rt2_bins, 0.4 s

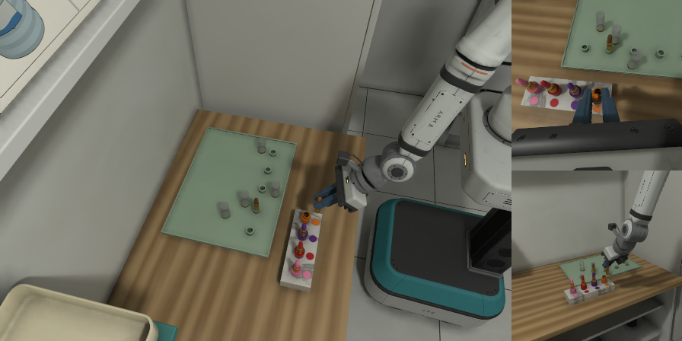R 517 339 889, 64 15 -75, 23 -97 0, 13. Camera 513 875 1713, 18 -57 -80, -96 -28 -1

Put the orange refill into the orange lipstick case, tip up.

0 145 132 123 128 128 128 255
